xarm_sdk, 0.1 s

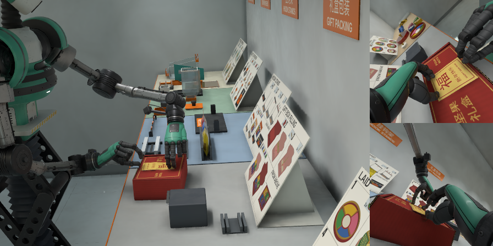R 362 53 104, 90 0 -43, 43 -8 90, 17, tips 15 31 124, 24 63 125, 6 63 125, -10 40 66, -22 40 59. L 482 53 90, 0 1 -100, 1 100 1, 39, tips 15 -19 125, 24 -73 126, 6 -73 125, -10 -40 66, -21 -39 60. Base. Camera 676 -1645 697, -8 96 -26, 100 7 -6
right.set_servo_cartesian([361.6, 53.3, 104.1, 115.8, -4.2, 88.3])
right.set_gripper_position(149)
right.move_thumb(15.1, 31.1, 124.1)
right.move_index(24.1, 62.9, 125.4)
right.move_middle(6.1, 63.0, 124.8)
right.move_ring(-9.8, 40.1, 66.1)
right.move_little(-21.7, 39.6, 59.1)
left.set_servo_cartesian([481.6, 52.8, 90.1, 179.7, 0.1, 179.6])
left.set_gripper_position(344)
left.move_thumb(15.0, -19.4, 125.0)
left.move_index(24.0, -73.0, 125.7)
left.move_middle(6.4, -73.5, 125.2)
left.move_ring(-9.8, -39.7, 66.3)
left.move_little(-21.3, -39.1, 59.6)
base.move(0.0, 0.0, 0.0)

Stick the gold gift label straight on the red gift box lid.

right.set_servo_cartesian([359.6, 53.8, 104.1, 115.9, -4.1, 88.3])
right.set_gripper_position(148)
right.move_thumb(15.2, 31.8, 124.2)
right.move_index(24.1, 63.0, 124.8)
right.move_middle(6.1, 63.6, 124.8)
right.move_ring(-9.8, 40.1, 66.3)
right.move_little(-21.6, 39.6, 59.2)
left.set_servo_cartesian([481.3, 53.7, 85.5, 179.9, -0.1, 179.6])
left.set_gripper_position(334)
left.move_thumb(14.0, -20.4, 124.5)
left.move_index(24.0, -72.4, 125.7)
left.move_middle(6.4, -74.2, 125.7)
left.move_ring(-9.8, -39.8, 66.5)
left.move_little(-21.2, -39.2, 58.9)
base.move(0.1, 0.0, 0.0)
